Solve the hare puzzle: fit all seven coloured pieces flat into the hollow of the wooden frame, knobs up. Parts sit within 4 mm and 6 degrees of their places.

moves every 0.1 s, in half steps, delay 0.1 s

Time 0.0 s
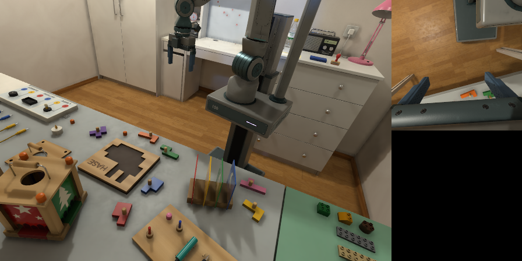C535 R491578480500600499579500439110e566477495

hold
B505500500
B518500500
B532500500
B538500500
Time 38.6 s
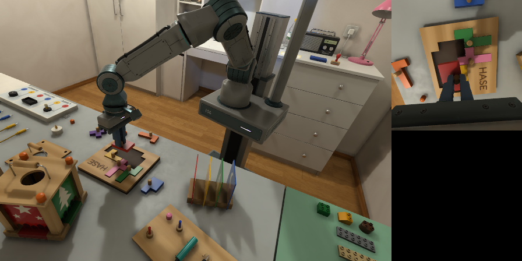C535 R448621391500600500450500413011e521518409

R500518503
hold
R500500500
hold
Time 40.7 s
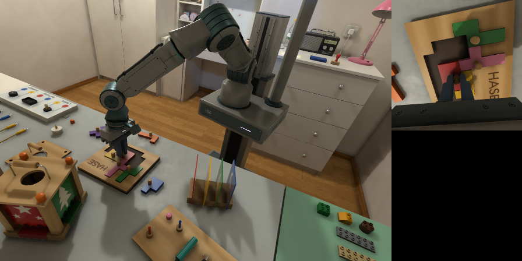C535 R447633392500600500449500414021e517524407

hold
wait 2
R500486500
R501470498500500500519
R508456493500504500500
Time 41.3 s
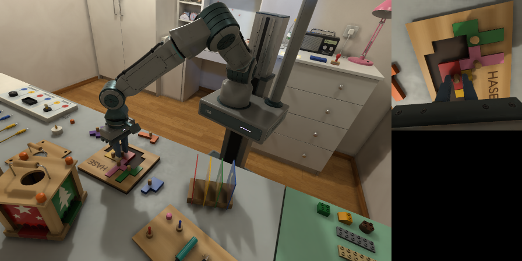C535 R447630391500600500449500414029e518523407

R517454485500508500500
R536460467500518500500
R555474447500528500500
R572486432500536500500e569500471
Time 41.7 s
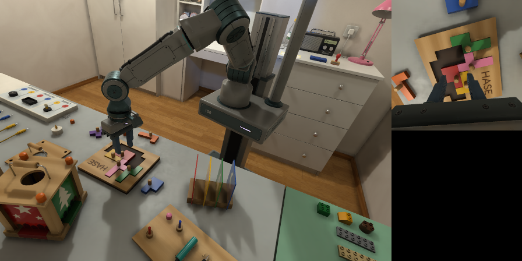C535 R455622385500600500439500421040e527518406

R581494424502540501500
R581500424502540501500
R573506430500536500500
R558514444498530499500
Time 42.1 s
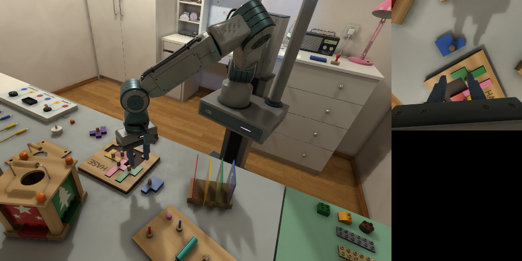C535 R471622369500600500419500441040e541520400

R544518458500522500500
R526522477500512500500
R510524490500506500500
R501518498
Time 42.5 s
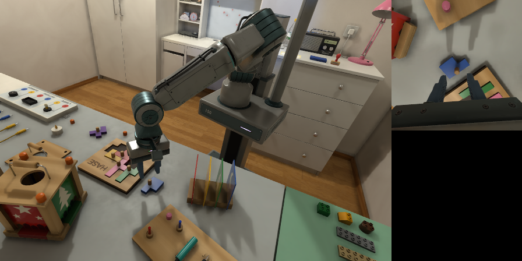C535 R478627363500600500413500451040e545524397

hold
hold
hold
R500518500
R498534499500500500486
